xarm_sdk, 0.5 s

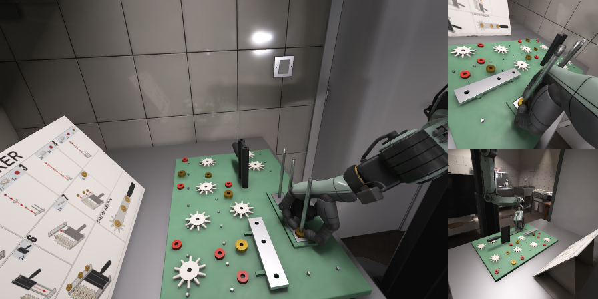R 473 144 28, 21 19 -96, 60 -80 -3, 8, tips 22 36 129, 24 73 131, 8 53 80, -14 50 71. Base. Camera 631 481 422, 2 -89 -46, -100 0 -4
arm.set_servo_cartesian([473.4, 144.1, 27.7, -178.4, -16.2, 36.5])
arm.set_gripper_position(57)
arm.move_thumb(22.1, 36.2, 128.8)
arm.move_index(23.9, 73.0, 130.5)
arm.move_middle(8.0, 53.1, 80.3)
arm.move_ring(-13.6, 50.2, 71.4)
base.move(0.0, 0.0, 0.0)

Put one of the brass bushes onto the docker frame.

arm.set_servo_cartesian([473.1, 144.0, 36.2, -178.4, -16.1, 36.4])
arm.set_gripper_position(86)
arm.move_thumb(22.1, 32.8, 128.8)
arm.move_index(23.4, 77.3, 130.6)
arm.move_middle(8.1, 52.6, 81.1)
arm.move_ring(-13.6, 50.1, 71.6)
base.move(0.1, 0.0, 0.0)
